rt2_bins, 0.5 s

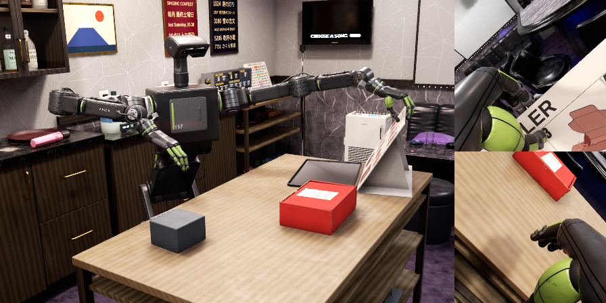R 415 -182 130, 6 5 -100, 70 71 8, 96, tips 15 -12 123, 21 106 124, 4 106 125, -13 106 122, -28 104 102. L 607 694 252, 28 19 -94, -79 -51 -34, 22, tips 15 -26 124, 21 -64 125, 4 -62 125, -13 -59 122, -27 -63 109. Base. Camera 1978 -638 592, -89 38 -25, 40 91 -3

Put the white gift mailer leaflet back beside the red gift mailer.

0 128 128 128 128 128 128 0 128 128 128 128 128 128 128 128 128 128 128 128 128 128 128 128 128 128 128 128 128 217 128 128 128 128 132 128 128 134 128 128 132 128 128 133 128 128 128 128
